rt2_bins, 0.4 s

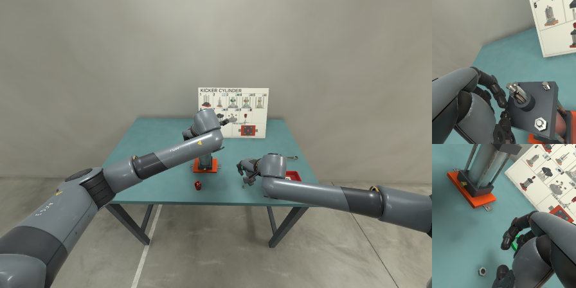R 542 -130 64, 0 1 -100, 95 32 0, 12, tips 17 26 107, 26 66 109, 6 44 75, -13 40 67. L 637 86 165, 1 1 -100, -76 -65 -1, 6, tips 18 -30 107, 25 -62 109, 6 -44 75, -13 -41 67. Base. Head 0 42. Camera 134 0 633, 74 0 -67, 0 -100 0

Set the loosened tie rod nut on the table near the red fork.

0 128 128 128 128 128 128 224 128 128 128 128 128 128 128 128 128 128 128 128 128 128 128 128 128 128 237 128 132 128 128 133 128 128 128 128 128 128 128 128 128 128 128 128
